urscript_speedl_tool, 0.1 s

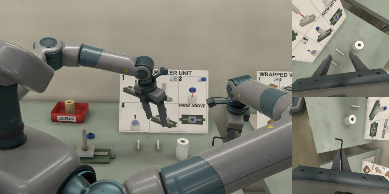R 320 626 975, 8 93 37, 19 -37 91, 4. L 64 652 1144, 23 95 23, 70 0 -71, 74. Base. Camera 1625, 1 43 90, 100 -3 0

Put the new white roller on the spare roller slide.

speedl(in_tool([0.000, 0.000, 0.000, 0.00, 0.00, 0.00]), a=5) # right
rq_move(255) # right
speedl(in_tool([0.045, 0.204, 0.104, -0.10, 0.05, 0.39]), a=5) # left
rq_move(108) # left
set_base([0.000, 0.000, 0.00])
